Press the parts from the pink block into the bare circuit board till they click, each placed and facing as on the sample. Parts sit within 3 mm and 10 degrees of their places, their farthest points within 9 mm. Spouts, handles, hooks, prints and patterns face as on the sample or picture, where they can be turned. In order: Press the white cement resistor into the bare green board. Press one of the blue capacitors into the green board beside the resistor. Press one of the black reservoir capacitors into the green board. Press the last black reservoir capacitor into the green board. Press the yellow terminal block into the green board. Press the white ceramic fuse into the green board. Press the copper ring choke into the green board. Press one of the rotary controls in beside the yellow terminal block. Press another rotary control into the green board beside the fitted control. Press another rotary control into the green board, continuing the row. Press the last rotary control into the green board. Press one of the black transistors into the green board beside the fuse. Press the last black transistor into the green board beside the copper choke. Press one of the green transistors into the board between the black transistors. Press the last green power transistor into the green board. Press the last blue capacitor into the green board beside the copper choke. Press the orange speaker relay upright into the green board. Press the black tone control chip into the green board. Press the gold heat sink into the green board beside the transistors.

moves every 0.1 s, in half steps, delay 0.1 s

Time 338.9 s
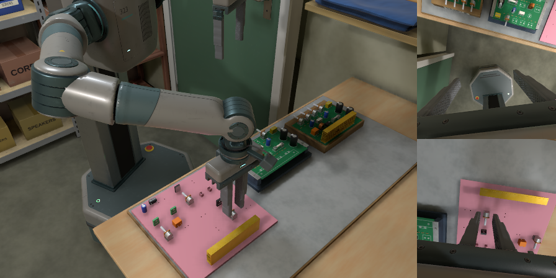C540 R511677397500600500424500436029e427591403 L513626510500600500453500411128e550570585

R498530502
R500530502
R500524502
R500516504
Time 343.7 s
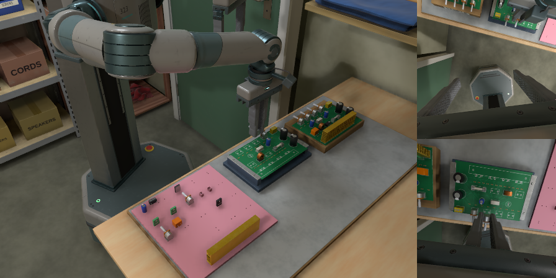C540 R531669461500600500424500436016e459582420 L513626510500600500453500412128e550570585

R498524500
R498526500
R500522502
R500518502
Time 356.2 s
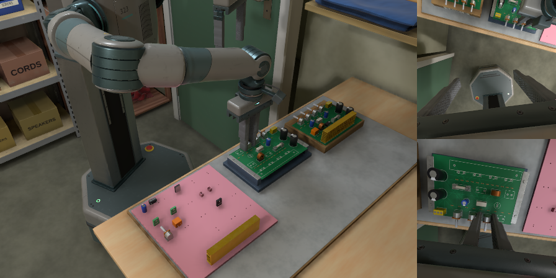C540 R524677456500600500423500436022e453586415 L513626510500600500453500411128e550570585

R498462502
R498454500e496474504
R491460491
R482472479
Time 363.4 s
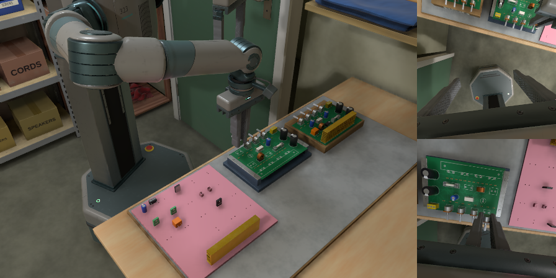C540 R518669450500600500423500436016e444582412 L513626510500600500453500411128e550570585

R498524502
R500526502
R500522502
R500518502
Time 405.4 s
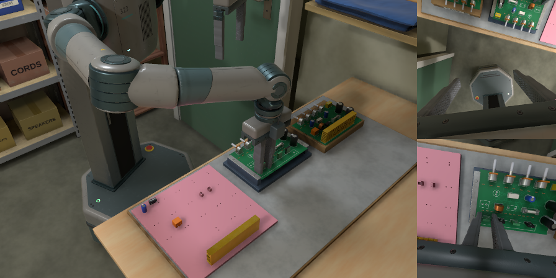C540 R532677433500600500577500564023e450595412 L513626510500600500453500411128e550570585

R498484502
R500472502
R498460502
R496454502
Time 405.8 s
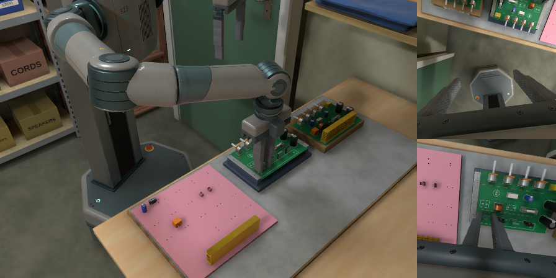C540 R532675433500600500577500564023e450594412 L513626510500600500453500412128e550570585

R482462497500508500500e488476497
R465474489500516500500e473482488
R438486479500530500500
R413494468500542500503
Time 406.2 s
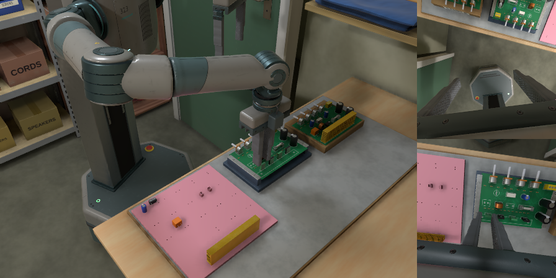C540 R530669432500600499579500561023e448590412 L513626510500600500453500412128e550570585

R385496458500556500500
R362498450500568500500
R348498445500576500500
R341496444502580500500e349506461
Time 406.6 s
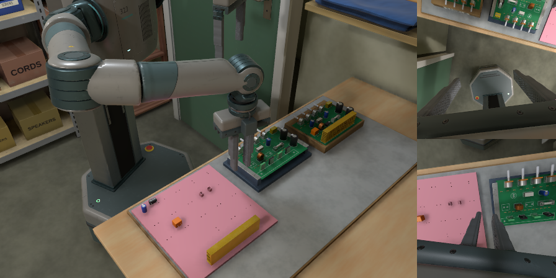C540 R511668424501600499595500532026e425590402 L513626510500600500453500412128e550570585

R339498444502580502500
R337498442502580502500
R339502442500580502500
R344508445500578502500
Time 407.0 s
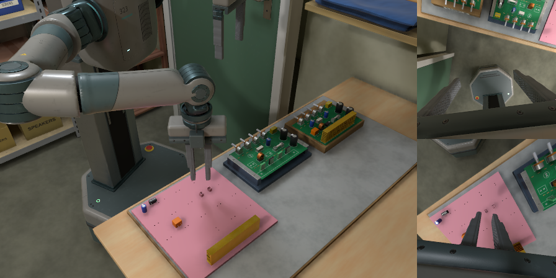C540 R484668414501600500599499487026e397593398 L513626510500600500453500411128e550570585

R358524452500570502500
R379536459500560502500
R407540467500546502500
R432536477500534502500
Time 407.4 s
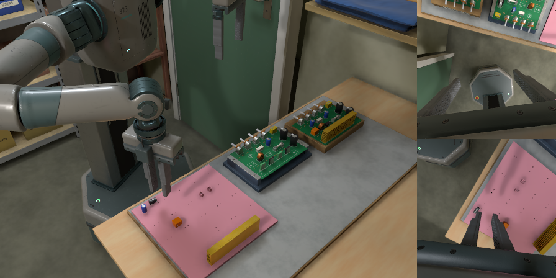C540 R464672407501600500588499453026e379598399 L512626510500600500453500411128e550570585

R459524487500520500500
R480510495500510500500
hold
hold
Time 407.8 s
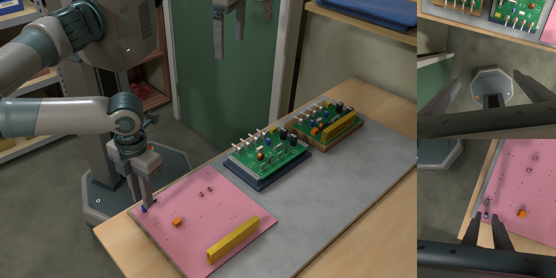C540 R455677403500600500580500440026e370602400 L513626510500600500453500411128e550571585

R498498502
hold
R498504502
R500516502
R500526502
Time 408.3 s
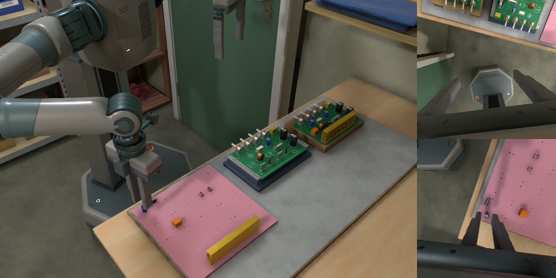C540 R455678403500600500580500440026e370602400 L513626510500600500453500412128e550571585

R500532500500498500500
R498528500
R498520502
R498512502
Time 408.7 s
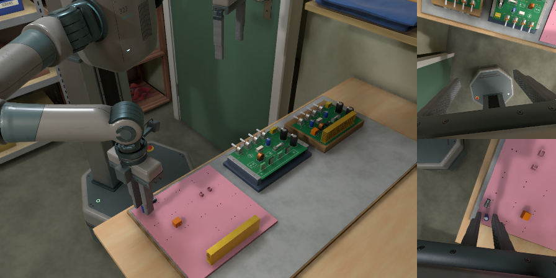C540 R455683403500600500580500441026e371603400 L513626510500600500453500411128e550571585

hold
hold
hold
R500498502500500500474
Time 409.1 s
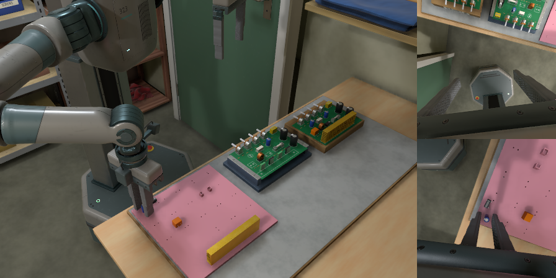C540 R455684403500600500580500441026e371603400 L513626510500600500453500412128e550571585

hold
hold
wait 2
R498494502
R498490502
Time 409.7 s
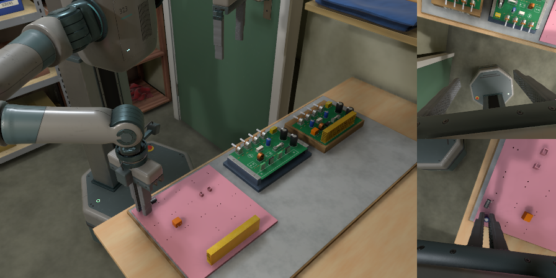C540 R455684403500600500580500441011e371603400 L513626510500600500453500411128e550571585

R500488504
R500488504
hold
hold
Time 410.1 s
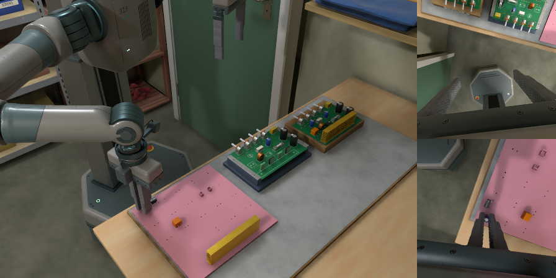C540 R455682403500600500580500441011e371603400 L513626510500600500453500411128e550571585

hold
hold
R502486504e508488499
R511472509
R525452518
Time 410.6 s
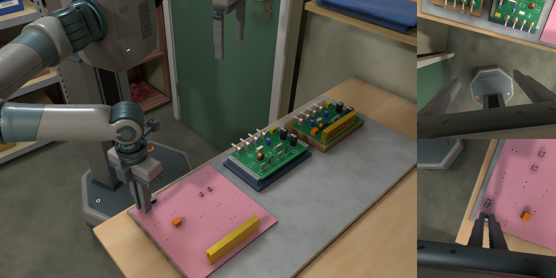C540 R456681403500600500580500441011e371602400 L513626510500600500453500412128e550570585

R544440531
R568438545
R588446558
R609464570
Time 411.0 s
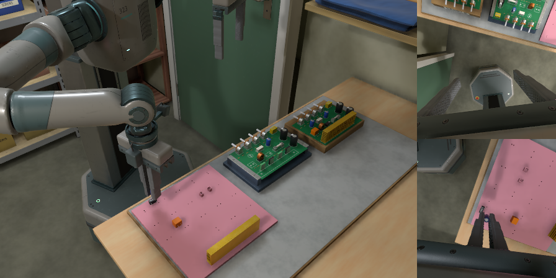C540 R465672409500600500580500441011e381597398 L513626510500600500453500411128e550570585

R626480579e648460497
R635492586e661462506
R637496588
R637498590500498498500
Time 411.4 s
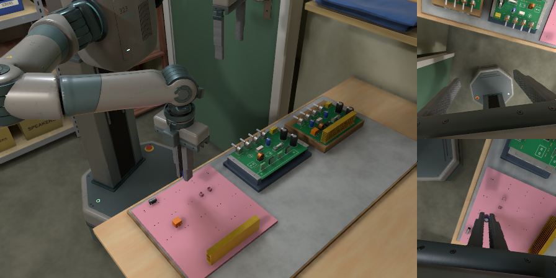C540 R487669422499600500580501441011e406591399 L513626510500600500453500412128e550570585

R637498588
R635498588
R631498585e648490549
R618498575e628488551
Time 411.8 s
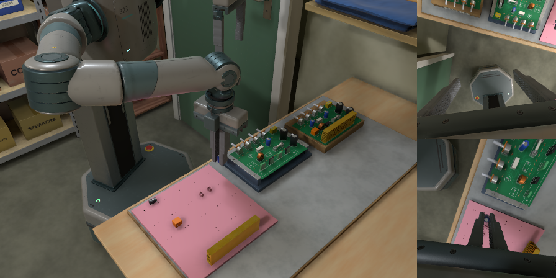C540 R509669436499600500581501441011e431588405 L513626510500600500453500412128e550570585

R599498565e608494548
R576498551
R555496538
R532496522
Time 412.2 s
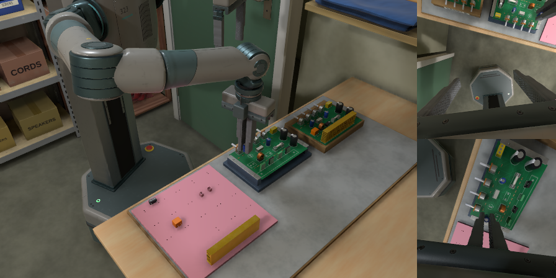C540 R523669445500600500581500441011e446587411 L513626510500600500453500412128e550570585

hold
R504498504
hold
hold
hold
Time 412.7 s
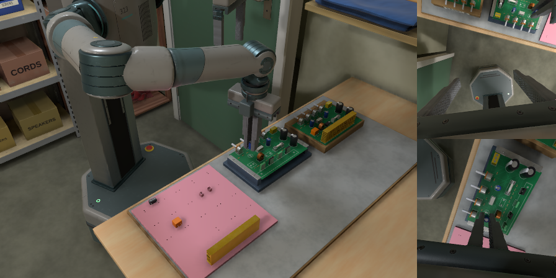C540 R525669446500600500581500441011e448587412 L513626510500600500453500412128e550570585

R498506502
R498514504
R498522504
R498526502
R498524502
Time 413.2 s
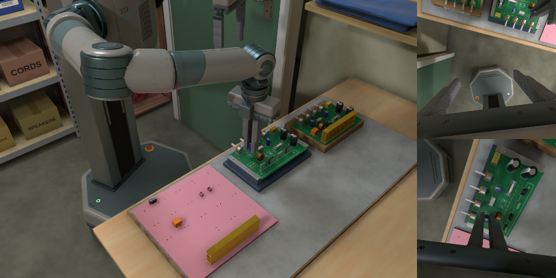C540 R525672446500600500581500441011e448588412 L513626510500600500453500411128e550570585

R498520502
R500512502
R500510502
R500508502
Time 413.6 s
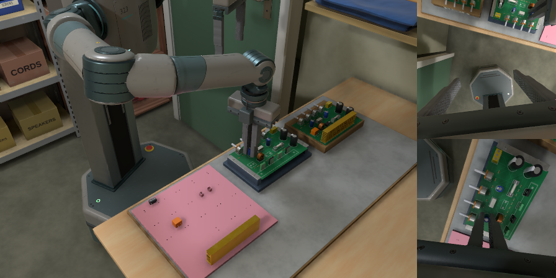C540 R525675446500600500581500441011e449591412 L513626510500600500453500411128e550570585

R498508502
R498506502
hold
hold
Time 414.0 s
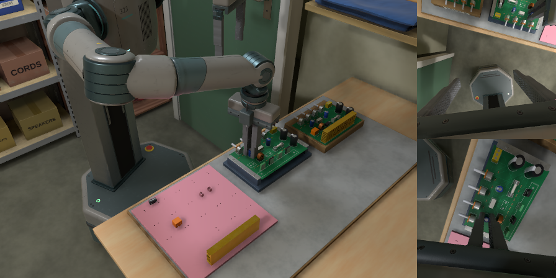C540 R525676446500600500581500441011e449591412 L513626510500600500453500412128e550570585

R498510502
R498516502
R498522502
R498526502
R498528502
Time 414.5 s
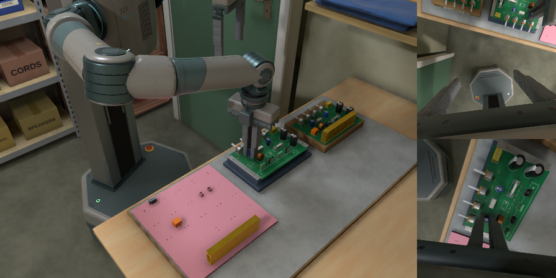C540 R525677446500600500581500441011e449592412 L512626510500600500453500412128e550570585

R498530502
hold
hold
R498518502
R498506502
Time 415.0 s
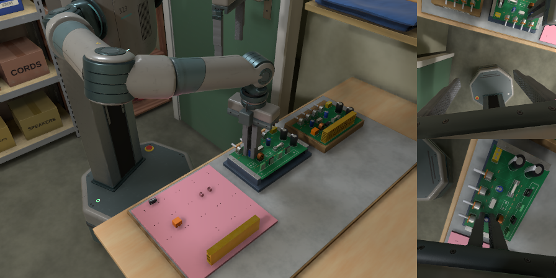C540 R525677446500600500581500441011e449592412 L512626510500600500453500411128e550571585

R498502502
R498500502500500500510
R498500502500500500506
R498494502
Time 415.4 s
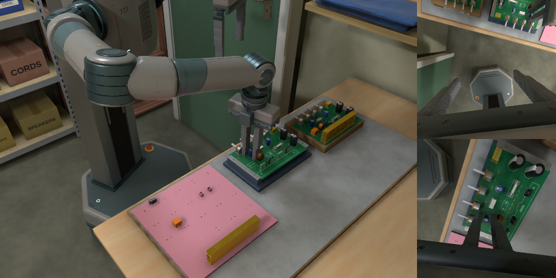C540 R526677446500600500581500441017e449592412 L513626510500600500454500411128e550571585

R498484502
R498472502
R494454498498498500500
R489438493496494500500e492462503
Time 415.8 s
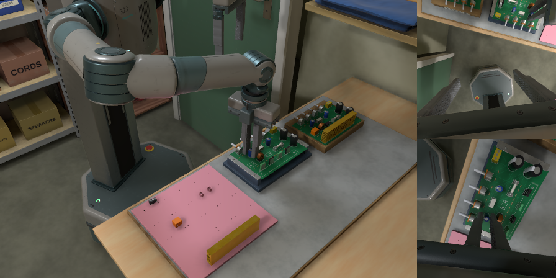C540 R525674446500600500581500441017e449590412 L513626510500600500453500412128e550570585

R476428480492484505500
R461430467488474507500
R442444446483460509500
R427462429479450510516
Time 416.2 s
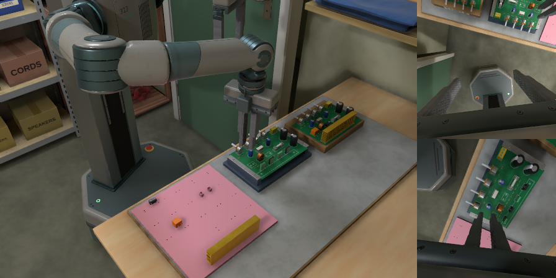C540 R520663441498600494588499452017e444583411 L513626510500600500453500412128e550570585

R413478414473440510500
R407488405469432510500
R402494399467428508500e403494465
R404498397464428505500e389500464
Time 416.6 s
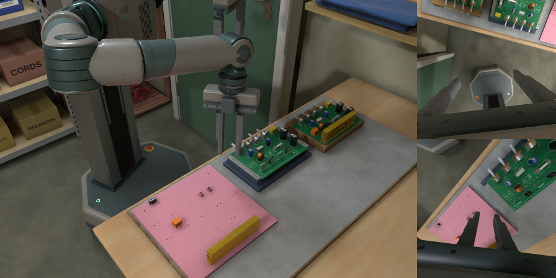C540 R508660428498598480598499482033e435582407 L513626510500600500453500412128e550570585

R404508397464428501500
R406522399464428497500
R409540402466428495500
R415552408467430490500
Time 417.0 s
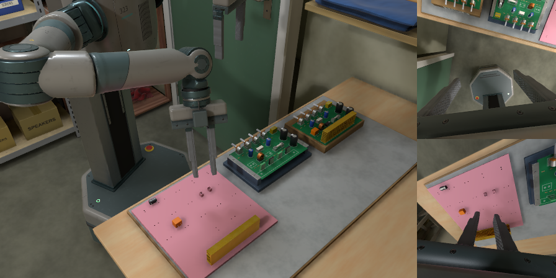C540 R490664408513591460596499528033e406586399 L513626510500600500453500412128e550570585

R424560419471436490500
R435560433475446488500
R448548450481458489500
R463534465485468491500
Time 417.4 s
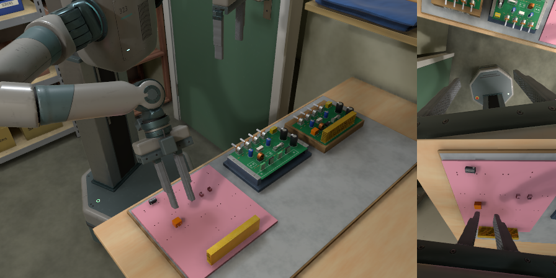C540 R479673396532583455582499558033e379598399 L512626510500600500453500411128e550570585

R476520480
hold
hold
hold
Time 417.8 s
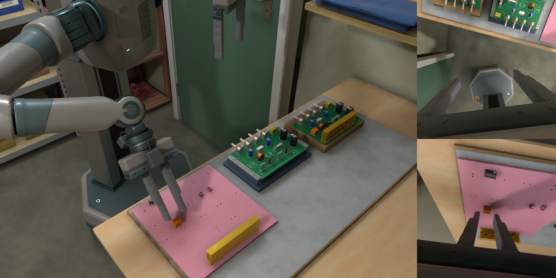C540 R476676393538581455577500564033e372602400 L513626510500600500453500411128e550570586

hold
R500504502500500500500
R500510500
R502516500
R502518500
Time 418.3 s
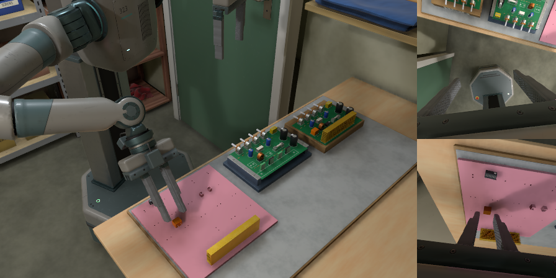C540 R476678393538581455577500564033e372602400 L513626510500600500453500411128e550570585

R502518502
R500518502
R498514502
R498510502
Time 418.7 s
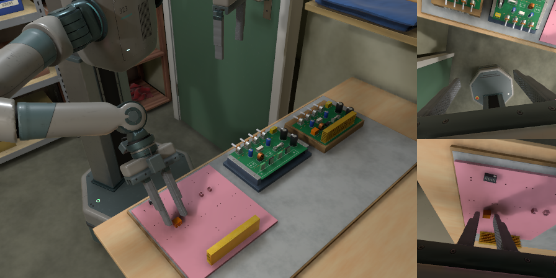C540 R477681393538581455577500564033e373603400 L513626510500600500453500412128e550570585

R498506502
hold
hold
hold
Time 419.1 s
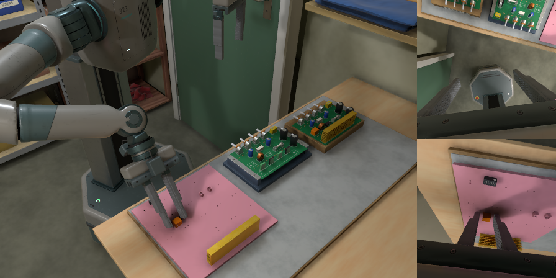C540 R477682393538581455577500564033e373603400 L513626510500600500453500412128e550570585

R500498502500500500467
hold
hold
hold
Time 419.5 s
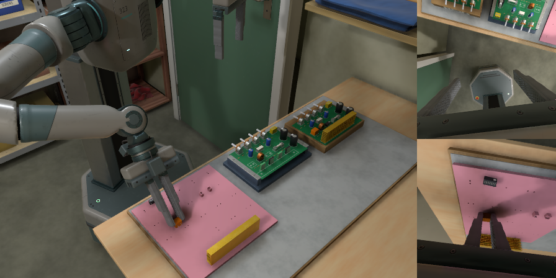C540 R477682393538581455577500564018e373603400 L513626510500600500453500411128e550570585

R498496502
R498492502
R498484502
R498478502
R500470502
R500462502
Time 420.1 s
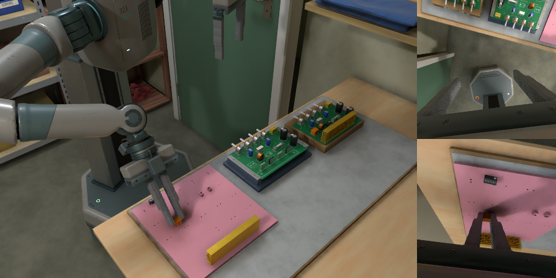C540 R476680393538581455577500564018e372603400 L513626510500600500453500411128e550570585

R500462504
hold
hold
hold
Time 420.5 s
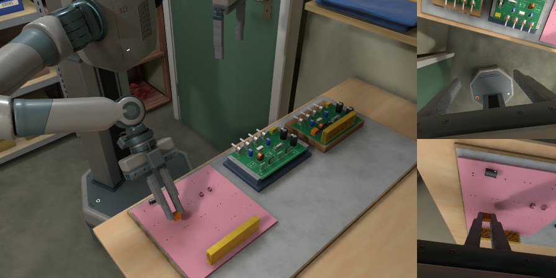C540 R477676393538581455577500564018e372602400 L513626510500600500453500411128e550570585

hold
R498498502502510502500
R496498500506520506500
R494500500513536509500
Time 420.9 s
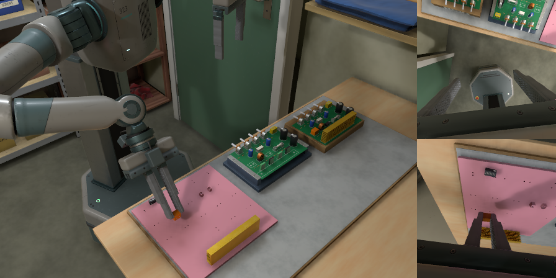C540 R476676393535582454579500561018e373601400 L513626510500600500453500411128e550570585

R492500501519552513500
R492502505527568514500
R490502507535582513500
R493500511541592509500
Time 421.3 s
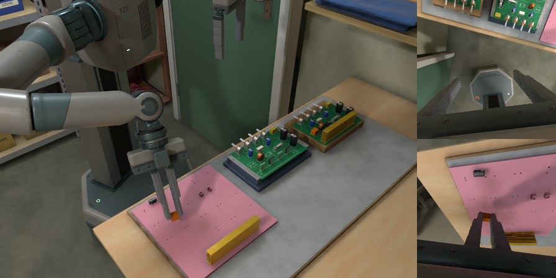C540 R475676393514590458595499530018e386598398 L513626510500600500453500411128e550570585

R493500513544600505500e570480499
R497500516546602499500
R501498516546602493500
R505498516543602485500
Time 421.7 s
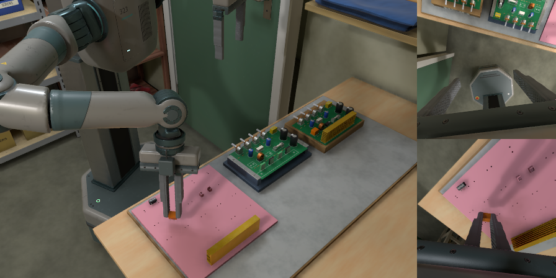C540 R474677394495598481596500474018e394596398 L513626510500600500453500411128e550571585

R509498515540602477500
R511498513536602471500
R515496509534602465500e438516503
R519494507529602462500
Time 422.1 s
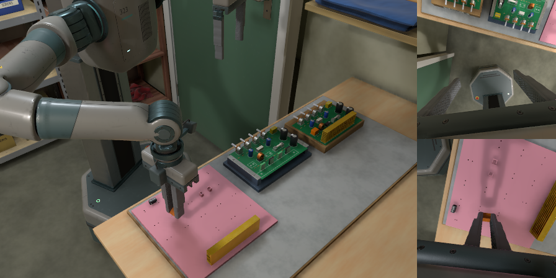C540 R476677396503600501571499430018e391598398 L513626510500600500453500412128e550571585

R520494503523604458500
R520494501517604457500
R518494495511602455500
R518492493505596456500
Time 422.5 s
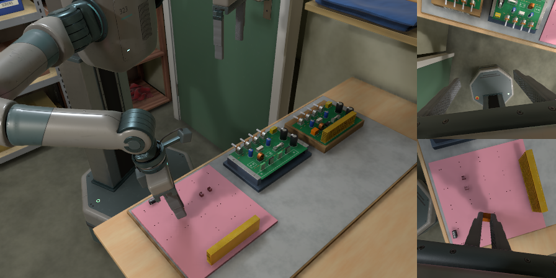C540 R480677396531595503513499401018e374602399 L513626510500600500453500411128e550571585

R515490491499590456500
R511492491493584460500
R509492489489582463500
R507492489486580467500
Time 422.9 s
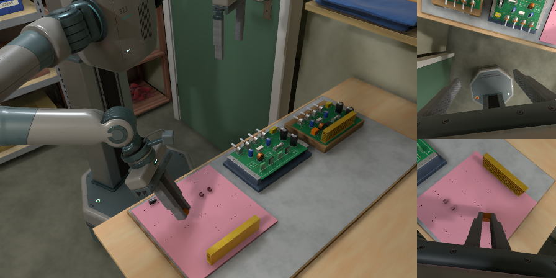C540 R482676394548586480464499407018e366606401 L513626510500600500453500411128e550571585

R507496487484574469500
R505500488482566473500
R503506490484554477500
R502508494487542483500
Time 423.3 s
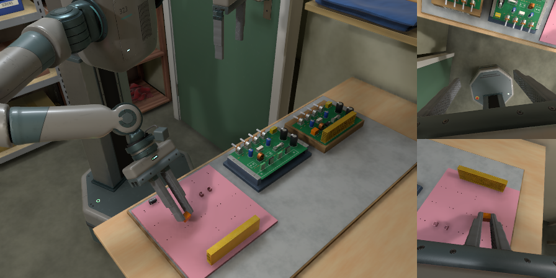C540 R482677392548576457434499425018e369607401 L513626510500600500453500411128e550571585

hold
hold
R498498500
hold
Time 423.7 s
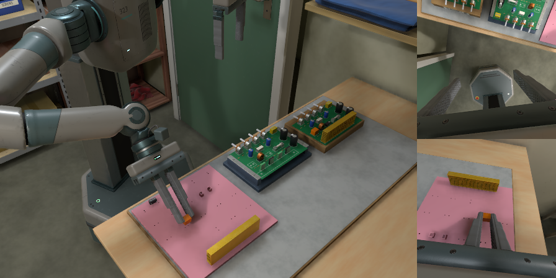C540 R483678391545571447424500435018e375609399 L513626510500600500453500412128e550571585

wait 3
R500500502498502498500
R500504502
R500508502
R500508502498500498500
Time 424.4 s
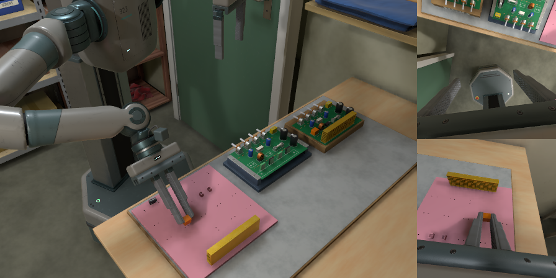C540 R483678391545571446423500436018e375609399 L513626510500600500453500411128e550571585

R498508502
R498508502
R498506502
R500506502
